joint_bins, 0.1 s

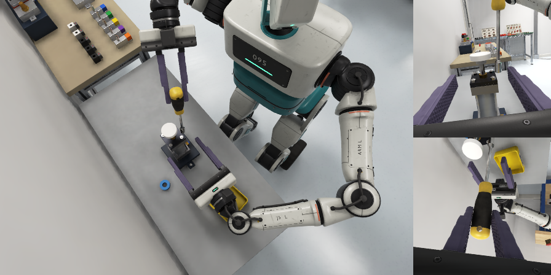R joints 140 55 -92 123 -70 60 25, 409 -68 350, 55 56 -62, -76 64 -10, 33. L joints 79 39 -91 82 -2 59 -100, 475 -17 171, -20 -98 0, -98 20 1, 90. Torso joints 244. Base. Camera 592 265 961, -23 -31 -92, -66 75 -9

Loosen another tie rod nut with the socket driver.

134 118 125 131 116 131 149 1 128 128 128 128 128 128 128 180 128 128 128 128
